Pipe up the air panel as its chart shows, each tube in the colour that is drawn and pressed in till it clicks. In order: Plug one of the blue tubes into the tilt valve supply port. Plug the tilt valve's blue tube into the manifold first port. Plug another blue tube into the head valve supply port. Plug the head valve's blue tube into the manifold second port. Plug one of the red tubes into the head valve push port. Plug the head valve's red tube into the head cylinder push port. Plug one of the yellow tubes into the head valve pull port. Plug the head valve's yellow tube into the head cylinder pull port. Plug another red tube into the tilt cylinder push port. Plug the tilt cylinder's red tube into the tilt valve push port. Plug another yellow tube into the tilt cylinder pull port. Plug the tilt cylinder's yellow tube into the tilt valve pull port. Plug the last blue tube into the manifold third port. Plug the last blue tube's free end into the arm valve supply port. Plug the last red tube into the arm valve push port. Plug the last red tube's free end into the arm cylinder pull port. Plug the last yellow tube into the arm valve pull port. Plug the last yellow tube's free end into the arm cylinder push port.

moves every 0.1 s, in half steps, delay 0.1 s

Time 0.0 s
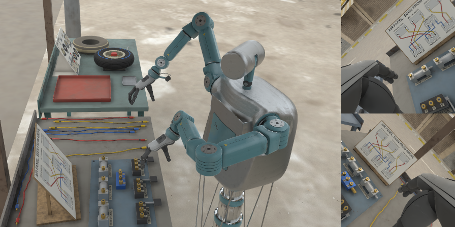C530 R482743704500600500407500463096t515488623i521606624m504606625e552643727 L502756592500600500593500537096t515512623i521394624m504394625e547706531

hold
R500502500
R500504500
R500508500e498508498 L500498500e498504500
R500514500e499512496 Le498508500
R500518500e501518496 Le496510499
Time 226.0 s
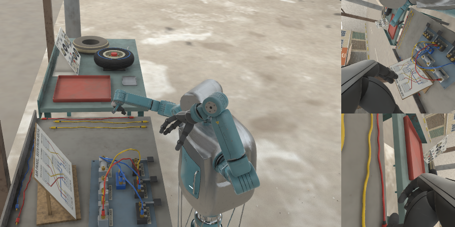C530 R448814796542586530437503578014t518527606i518567607m506544574e515781756 L514693540448581473538494408096t515512623i521394624m504394625e575711514

R531522539510532490500
R523520529508524491500
R517518518505518495500
R509510508504510499500
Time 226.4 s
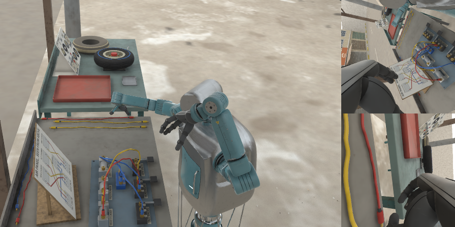C530 R455818805554580525458500591014t518527606i518567607m506544574e511779755 L513693540448581473538494408096t515512623i521394624m504394625e575711514

hold
R500502500
hold
hold
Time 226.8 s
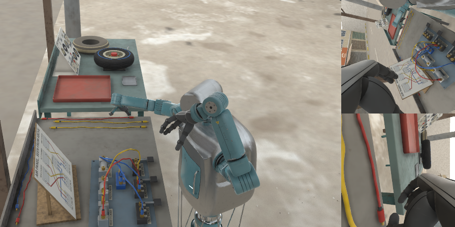C530 R456819806556579524462498593014t518527606i518567607m506544574e510779755 L514693540448581473538494408096t515512623i521394624m504394625e575711514

hold
R504514503498498500500
R509528504498498502500
R515536507498498502500
R517538507498498502500
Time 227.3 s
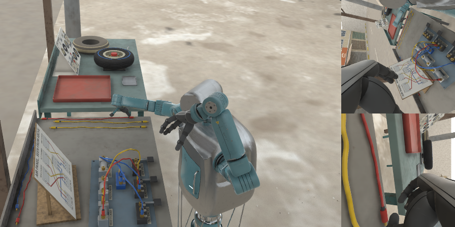C530 R457822807555580524462499592014t518527606i518567607m506544574e511780754 L513693540448581473538494408096t515512623i521394624m504394625e575711514

R517536507498498502500
R515530507
R511522504
R509516504
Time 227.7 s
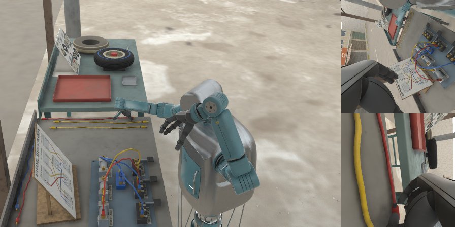C530 R461830808554581523460500592014t518527606i518567607m506544574e514784754 L514693540448581473538494408096t515512623i521394624m504394625e575711514

hold
hold
R504508501t500500501i499500501
Rt500504501i500496501
hold
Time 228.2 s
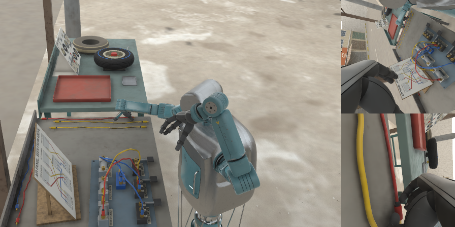C530 R461831809554581524460500592013t517527606i517566607m506544574e515784754 L514693540448581473538494408096t515512623i521394624m504394625e575711514

Rt501504501i500496501
Ri500496501
Rt501502500i500496501
Rt501502500i501496501
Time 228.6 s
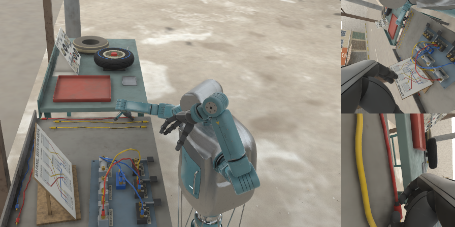C530 R461831809554581524460499592006t517531606i518562607m507544574e515784754 L514693540448581473538494408096t515512623i521394624m504394625e575711514

Rt501503500i501496501
Ri501496500
Rt501502499i500497499
Rt501508495i501492495m500500497
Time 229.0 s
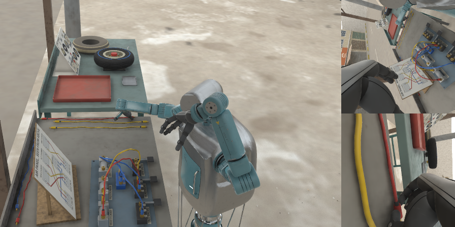C530 R461831809554581524460499592003t517533607i519560608m507544574e515784754 L514693540448581473538494408096t515512623i521394624m504394625e575711514

Rt502514492i502486492
Rt503515492m500500497
Rt502516491i500486493m500500497
Rt503516492i495489494m500500497
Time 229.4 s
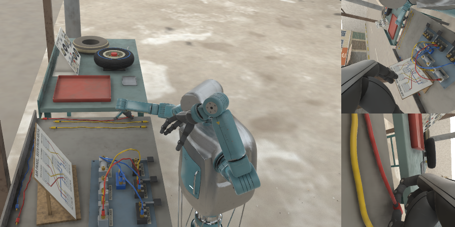C530 R462829809553581524461498592000t516535605i526555605m507544571e515784754 L514693540448581473538494408096t515512623i521394624m504394625e575711514

Rm500500497
Ri498487493m500500497
hold
R506510501496500501500t505514493i498486492m500500497
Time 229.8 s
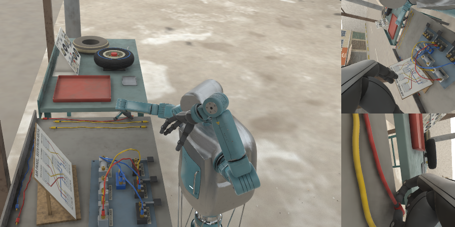C530 R461830808553581524460499592000t514536605i522557607m507544567e515784754 L514693540448581473538494408096t515512623i521394624m504394625e576711514

R508502502490498508500
R508490502486498518500m500500497
R506476501483496525500i500485490m500501498e542504506
R504464499482494531500t504510495i500488492m500501498
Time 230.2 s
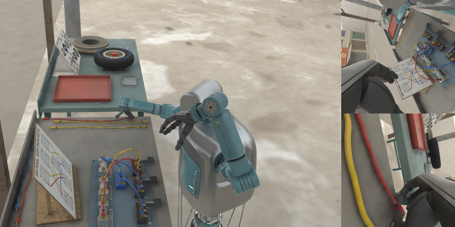C530 R462829809545588519459502591000t514536605i521558607m507544564e519785754 L513693540448581473538494408096t515512623i521394624m504394625e575711514

R505462495482494531500t504508496i500490493
R503464493480492531500t504509496i501488493
R502466490480492531500t503511494i502487491
R501466486478490530500t502513493i502486490
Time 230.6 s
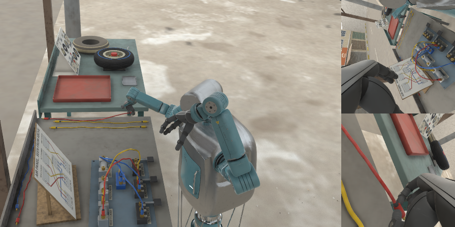C530 R462822807522597507453504588001t516535606i519558607m507545562e528788754 L513693540448581473538494408096t515512623i521394624m504394625e576711514

R500466482478490530500t502515492i502484489
R498466477478488530500
R497468473476486528500t502513493i502485490
R496470469477484526500t502514493i502485490
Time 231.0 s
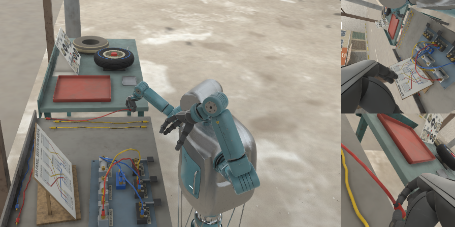C530 R461814802500600492444507583001t515535605i520558607m507545562e532792752 L514693540448581473538494408096t515512623i521394624m504394625e576711514

R494470466477484526500t502510495i501488492
R493470462475482526500t502505498i500492495m500501499
R492470458475480524500t502504499
R489472451475480522500i502492495
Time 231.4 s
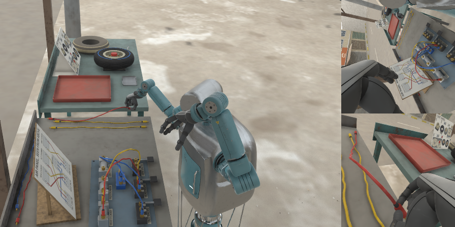C530 R459808794484595473433509573001t514535605i518558607m507545562e533795750 L514693540448581473538494408096t515512623i521394624m504394625e576711514

R488474447476478520500m500500501
R487476442476476520500t501506497i502491494
R484476438476476518500t501508496i501489493
R481478429477474516500t501507497i501490494e487508491
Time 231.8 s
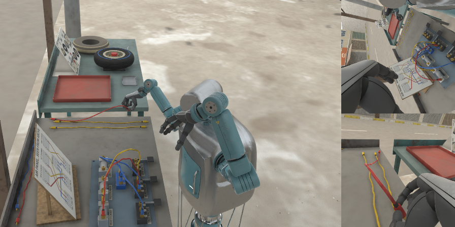C530 R456802781476586454420510560002t514535606i519558607m507546562e531798748 L514693540448581473538494408096t515512623i521394624m504394625e576711514

R477480420475472513500t501505498i502492495
R474482413475470513500t501507497i502490494
R469484406477468512500t502509496i503488492
R468486402480468508500t502510495i503487491
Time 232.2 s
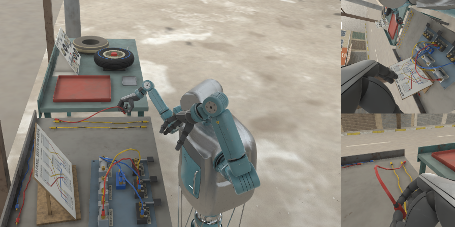C530 R451797763480574435409510540002t514535606i518558607m507546563e527800745 L514693540448581473538494408096t515512623i521394624m504394625e576711513

R467488398480470508500t502512494i503485490e489506494
R465490395482470507500t502514493i503484488e491504496
R465492395485468505500i503484488
R465492397485468505500
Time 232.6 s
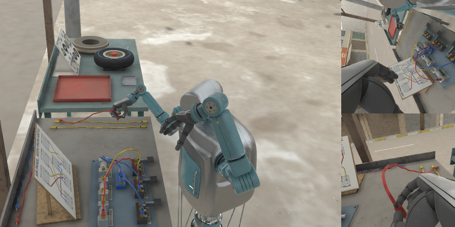C530 R444794740493564423402509516001t513535605i520557607m507546563e523802743 L514693540448581473538494408096t515512623i521394624m504394625e575711514

R463494395487470506500i502485489
R463496395487472504500
R463496395489470504500
R463496395489470504500
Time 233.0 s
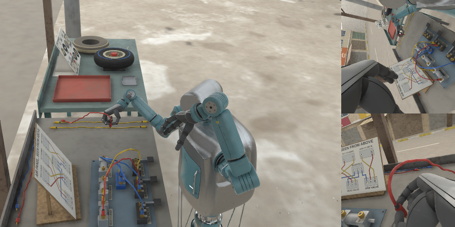C530 R438793717510556418400507493001t511536605i519557607m507546563e515804739 L514693540448581473538494408096t515512623i521394624m504394625e575711514

R462498393489472502500
R462500393491472502500t504512495i503484488
R461500395493472503500
R461500395494472501500
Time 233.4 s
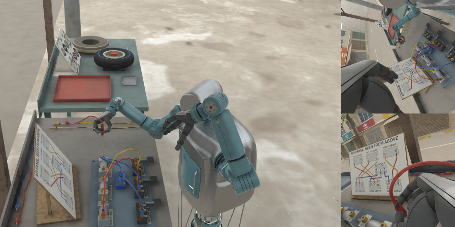C530 R430792694527551418404504471000t511536605i519557607m507546563e504803734 L514693540448581473538494408096t515512623i521394624m504394625e576711514

R462500393494472501500
R463500397494474501500
R466502404494476501500
R469502417496480501500
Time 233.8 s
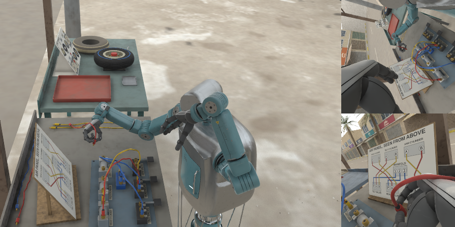C530 R424792672544547423413502451000t510536605i520556607m507546563e490800724 L513693540448581473538494408096t515512623i521394624m504394625e576711514

R475502432498484502500
R483502454498490502500
R492502478500496500500t505510496i502486489
R499500496t505506499i501490493m500500499
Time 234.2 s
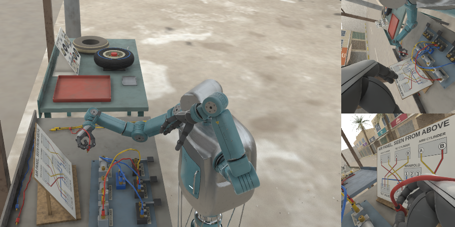C530 R419792660552545428419500442000t510536605i520556607m507546563e481797714 L513693540448581473538494408096t515512623i521394624m504394625e576711514

Rt506503500i500494496
Ri501493495
hold
Rt503505498m500500501 B499501500
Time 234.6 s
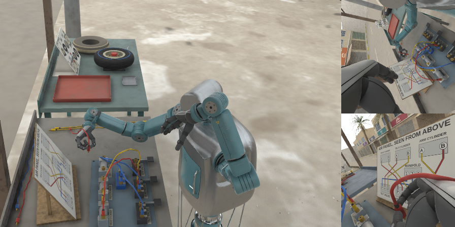C530 R419792660552546428419500442002t514534606i518558607m507546562e480796714 L513693540448581473538494408096t515512623i521394624m504394625e576711514

B490503500
B475506500
B461508500
Rt501506496 B453510499
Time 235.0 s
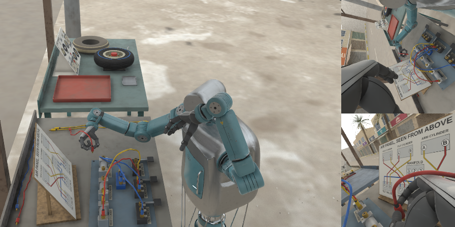C530 R426792661552546428419501442003t515534607i519557607m507546563e485796714 L520693541448581473538494408096t515512623i521394624m504394625e581711514

B452511499
B457510500
B468507500
B484504500
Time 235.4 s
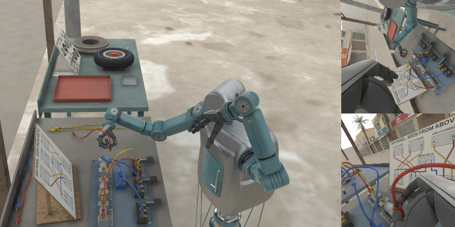C530 R448792665552546428418500442002t515534606i519557607m507546563e506796718 L542693545448581473538494408096t515512623i521394624m504394625e601711518

hold
hold
hold
hold
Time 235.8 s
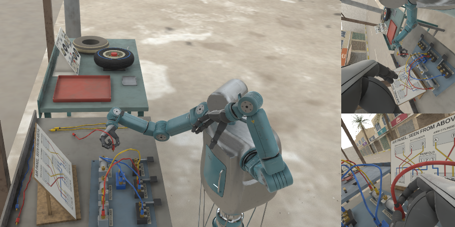C530 R449792665552546428418501442002t515534606i519558607m507546563e511796719 L543693545448581473538494408096t515512623i521394624m504394625e605711518

hold
hold
hold
hold
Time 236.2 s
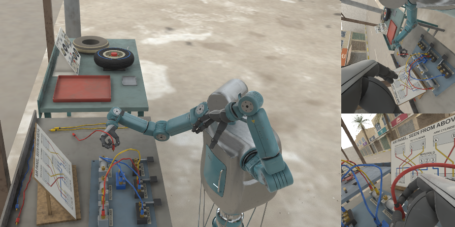C530 R449792665552546428418500442002t515534606i519558607m507546563e510796719 L543693545448581473538494408096t515512623i521394624m504394625e605711519

hold
hold
hold
R488508479
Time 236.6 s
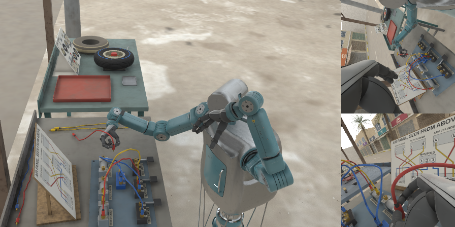C530 R449792665552546428418500442002t515534606i519558607m507546563e510796719 L543693545448581473538494408096t515512623i521394624m504394625e605711519

R476518457
R464526432
R459532419502500502500
R457532408t501507496
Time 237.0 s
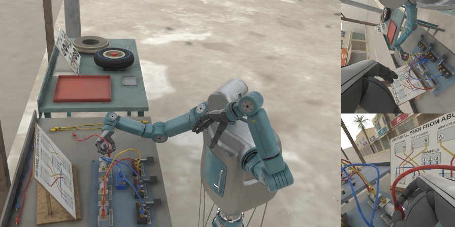C530 R443797652552546428419500442002t515534606i519558607m507546563e505794709 L543693545448581473538494408096t515512623i521394624m504394625e605711519

R460532403t500509495i502490494
R467528398502502502500t500511495i502488493
R477522398t501512494i503487492
R497508400t503513494i502486491
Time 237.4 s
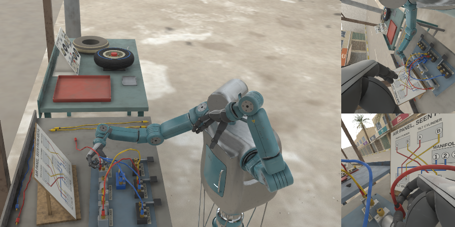C530 R436803633552547428419500441001t513535605i521557607m507546563e501789698 L543693545448581473538494408096t515512623i521394624m504394625e605711519

R518496406t504514493i501486490
R534494421t504512494
R539500438t503508497i502489493m500500499
R528514459t504505498i501493495
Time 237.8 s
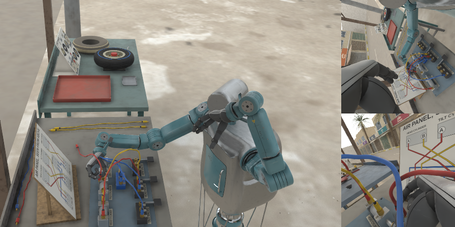C530 R441803615551547428419500442000t511536605i520557607m507546563e501791688 L543693545448581473538494408096t515512623i521394624m504394625e605711519

R517524477t505504499i501493496
R506518491t504504499
Rm500500501
Rt502505498
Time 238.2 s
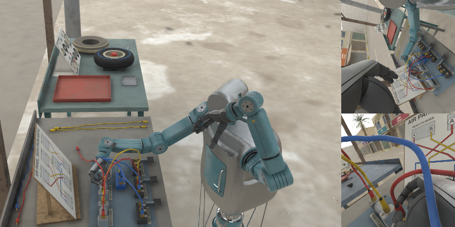C530 R444806610551547428418500442001t513535606i520557607m507546562e505795685 L543693545448581473538494408096t515512623i521394624m504394625e605711519

hold
hold
hold
hold
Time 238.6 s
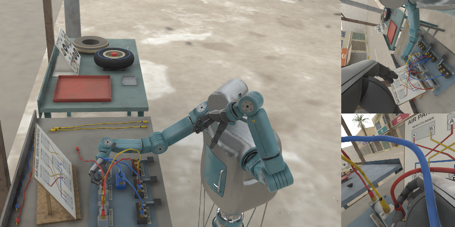C530 R444806610551547428418500442002t513535606i520557607m507546563e505795685 L543693545448581473538494408096t515512623i521394624m504394625e605711519

hold
hold
hold
hold
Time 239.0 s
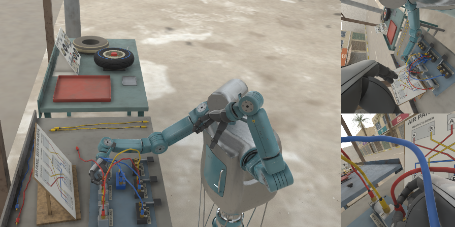C530 R444806610551547428418500442002t513535606i520557607m507546563e505795685 L543693545448581473538494408096t515512623i521394624m504394625e605711519

hold
hold
hold
hold
hold
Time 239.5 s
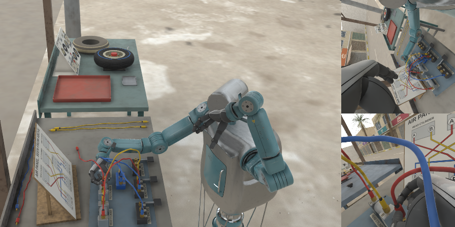C530 R444806610551547428418500442002t513535606i520557607m507546563e505795685 L543693545448581473538494408096t515512623i521394624m504394625e605711519

hold
hold
hold
hold
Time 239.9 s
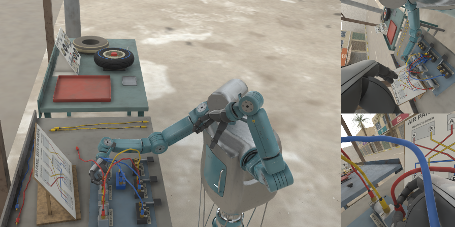C530 R444806610551547428418500442002t513535606i520557607m507546563e505795685 L543693545448581473538494408096t515512623i521394624m504394625e605711519

hold
hold
hold
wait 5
R500504500505500495500
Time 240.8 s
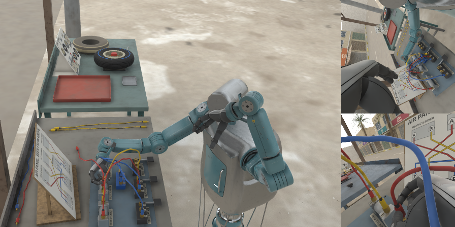C530 R444806610551547428418500442002t513535606i520557607m507546563e505795685 L543693545448581473538494408096t515512623i521394624m504394625e605711519

R500508500511498488500
R500510500513498484500
R500510500508500489500
R500508500
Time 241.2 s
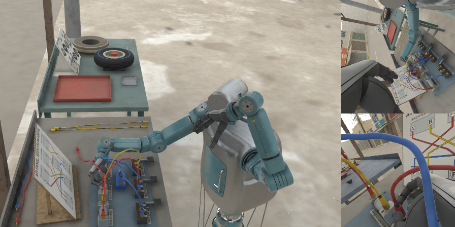C530 R444808611556547432419511442002t513535606i520557607m507546563e503792684 L543693545448581473538494408096t515512623i521394624m504394625e605711519

R500508500
R500508498
R500506500
Rt502506497i501492495
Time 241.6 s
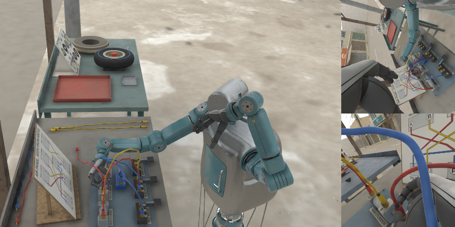C530 R444809610556547432419511442002t513535606i520557607m507546563e503792684 L543693545448581473538494408096t515512623i521394624m504394625e605711519

Rt502508496i501490493
Rt502510495i501488492
Rt502512494i501487491
Rt503513493i502486490
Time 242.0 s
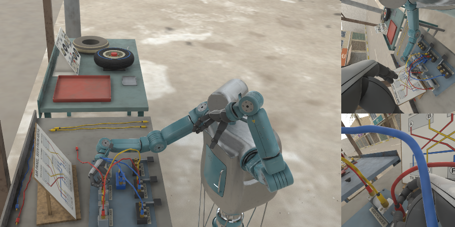C530 R444809611556547432419511442001t513535605i520557607m507546563e503792684 L543693545448581473538494408096t515512623i521394624m504394625e605711519

Rt502511495i500488492
Rt503513494i501486491
Rt504514493i502484489
Ri501485489
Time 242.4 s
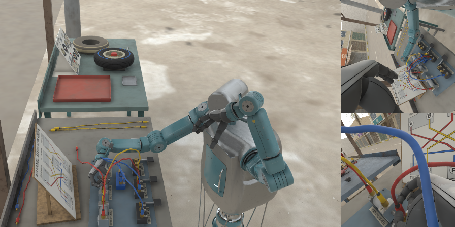C530 R444809611556547432419511442001t513535605i521557607m507546563e503792684 L543693545448581473538494408096t515512623i521394624m504394625e605711519

hold
hold
hold
R500504498502500498500
R501504494503500496500
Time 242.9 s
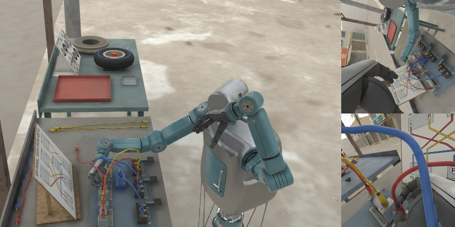C530 R444809611556547432419511442001t512535605i520557607m507546563e503792684 L543693545448581473538494408096t515512623i521394624m504394625e605711519

R501508494
R501510496500500502500
R502514500497500506500
R502514500495500505500
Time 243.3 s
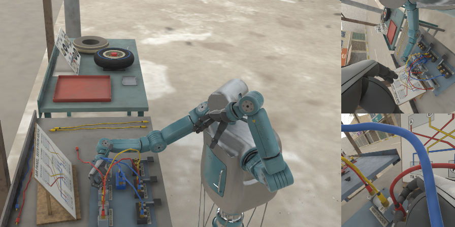C530 R444810610556548432419512442001t513535605i520557607m507546563e503792684 L543693545448581473538494408096t515512623i521394624m504394625e605711519

R502518500495500505500
R502522500497500507500
R502524500497500506500t502514494i502484489
R502528500
